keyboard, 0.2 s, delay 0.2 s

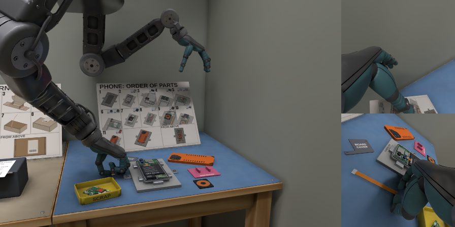R -178 370 799, 0 100 0, 98 0 22, 6, tips 18 32 106, 18 62 108, 6 44 74, -10 40 66. L 99 39 1106, 0 100 0, -95 0 -30, 96, tips 15 12 123, 21 -106 124, 4 -106 125, -13 -107 122. Base. Camera 368, 0 20 98, 100 -1 0

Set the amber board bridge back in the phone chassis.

R> x4 thumb 0 5 0 index 0 -5 0
